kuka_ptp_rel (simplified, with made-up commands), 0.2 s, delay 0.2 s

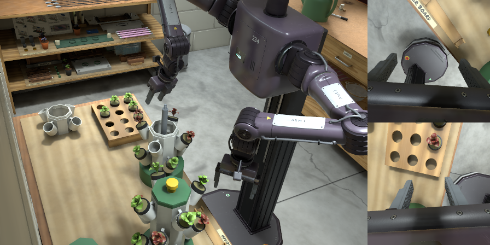R joints 118 33 -136 130 -68 -14 75, 385 -220 211, 23 -26 -94, -95 -28 -15, 55. L joints 96 80 -113 130 -76 -10 3, 324 305 188, 0 0 -100, 69 -72 0, 110. Torso joints 844. Base. Camera 926 983 1138, -39 -68 -62, -89 44 8

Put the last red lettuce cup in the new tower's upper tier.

R: PTP_REL {A1 -6.14, A2 7.29, A3 0.66, A4 -3.79, A5 1.26, A6 -8.75, A7 -18.81}
L: PTP_REL {A1 -0.04, A2 0.01, A3 -0.04, A4 -0.03, A5 0.07, A6 -0.05, A7 -0.05}
